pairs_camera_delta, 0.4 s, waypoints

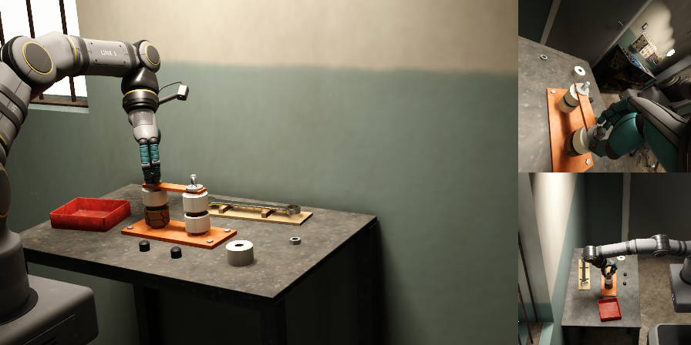R -189 2 1483, 7 95 29, 6 28 -96, 26, tips 13 20 104, 21 59 105, 5 58 106. Base. Camera 1319, -6 -96 -28

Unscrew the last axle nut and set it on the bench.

position x=+0 y=+0 z=-1 rotation rx=+0.0 ry=+6.3 rz=+2.2 grip=-1 thumb thumb_x=+0 thumb_y=+1 thumb_z=+0 index index_x=+0 index_y=+0 index_z=+0 middle middle_x=+0 middle_y=-2 middle_z=-1 | base forward=+0 left=+0 turn_left=+0.0
